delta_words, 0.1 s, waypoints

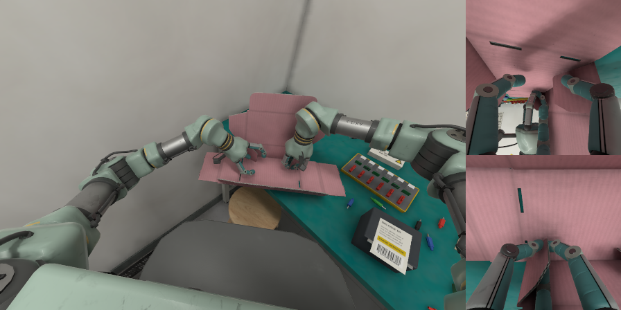R 228 554 422, 0 100 4, -79 -2 62, 0, tips 0 -8 145, 4 5 145, -5 4 146. L 82 531 428, 66 74 10, -50 34 80, 67, tips 0 41 147, 36 -21 147, -36 -20 147. Base. Head 9 49. Camera 1374, 0 76 65, 100 0 0

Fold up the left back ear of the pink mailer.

R down 22 near 2 tipnear 3 open 43t500530479i467478465m534480465 L left 12 down 1 away 3 ccw 2 close 1t500499499i500501500m500500500 B500500500 E499500
